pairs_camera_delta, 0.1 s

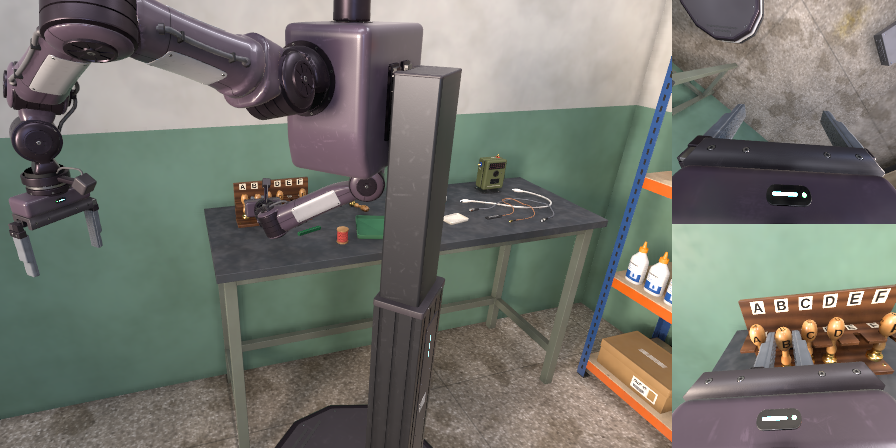R -260 -81 1566, -31 -28 91, 95 -11 29, 23. L -476 52 825, -2 91 42, -47 36 -81, 110. Base. Camera 684, 2 -91 -42

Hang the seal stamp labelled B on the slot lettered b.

R: position x=-3 y=-4 z=+7 grip=-22 | L: position x=+0 y=+0 z=+0 rotation rx=-0.1 ry=+0.0 rz=+0.0 | base forward=+0 left=+0 turn_left=+0.0
